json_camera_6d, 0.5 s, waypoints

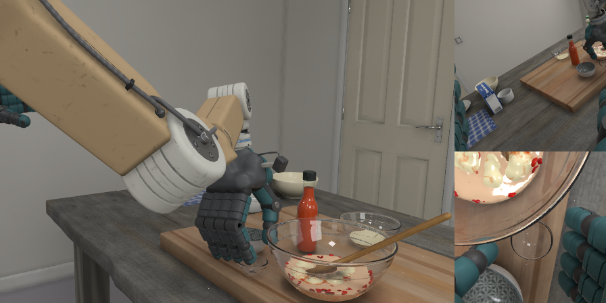R 45 171 849, 15 99 6, -72 15 -67, 74, tips 0 -52 180, 43 49 183, 14 49 183, -14 49 183, -43 49 183. L -470 -115 1073, 99 8 8, 3 48 -88, 156, tips 0 97 180, 43 -93 183, 14 -93 183, -14 -93 183, -43 -93 183. Camera 412, 2 -99 -16
{"right": {"position": [0.045, 0.171, 0.849], "rotation": [0.673, -0.059, -0.737, -0.724, 0.152, -0.673], "gripper": 0.074, "thumb": [0.000, -0.052, 0.180], "index": [0.043, 0.049, 0.183], "middle": [0.014, 0.049, 0.183], "ring": [-0.014, 0.049, 0.183], "little": [-0.043, 0.049, 0.183]}, "left": {"position": [-0.470, -0.115, 1.073], "rotation": [0.107, -0.873, -0.475, 0.030, 0.480, -0.877], "gripper": 0.156, "thumb": [0.000, 0.097, 0.180], "index": [0.043, -0.093, 0.183], "middle": [0.014, -0.093, 0.183], "ring": [-0.014, -0.093, 0.183], "little": [-0.043, -0.093, 0.183]}}

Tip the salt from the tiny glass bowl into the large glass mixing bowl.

{"right": {"position": [0.031, 0.083, 0.846], "rotation": [0.694, 0.078, -0.716, -0.713, 0.214, -0.667], "gripper": 0.075, "thumb": [0.000, -0.052, 0.180], "index": [0.043, 0.049, 0.183], "middle": [0.014, 0.049, 0.183], "ring": [-0.014, 0.049, 0.183], "little": [-0.043, 0.049, 0.183]}, "left": {"position": [-0.470, -0.115, 1.073], "rotation": [0.107, -0.873, -0.476, 0.031, 0.481, -0.876], "gripper": 0.156, "thumb": [0.000, 0.097, 0.180], "index": [0.043, -0.093, 0.183], "middle": [0.014, -0.093, 0.183], "ring": [-0.014, -0.093, 0.183], "little": [-0.043, -0.093, 0.183]}}
